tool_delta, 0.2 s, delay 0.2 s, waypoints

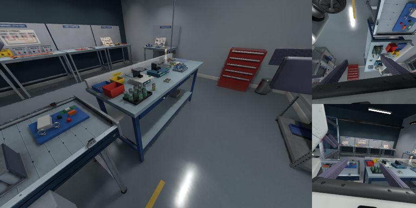R 155 32 128, -74 8 67, 67 5 74, 128. L -229 12 140, 30 73 61, -90 0 44, 128. Base. Head 15 35. Camera 1344, 0 58 82, 100 0 0

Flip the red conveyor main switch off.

R501500501 L500500501 B522502613
